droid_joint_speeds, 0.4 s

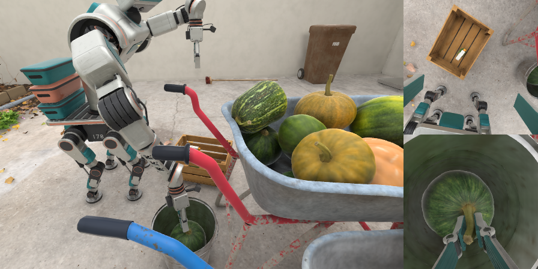R joints 98 61 -121 86 45 -41 -120, 480 -567 227, 12 -23 -97, 36 -90 26, 14. L joints 153 9 -87 99 144 -113 128, 572 -24 791, 0 0 -100, 0 -100 0, 144. Torso joints 26. Camera 540 -1114 1001, 4 86 -50, 100 -6 -2

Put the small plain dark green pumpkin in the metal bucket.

[-0.10, -0.12, 0.01, -0.20, -0.04, 0.11, 0.02, 1.00, 0.00, 0.00, 0.00, 0.00, 0.00, 0.00, 0.00, 0.00, 0.000]
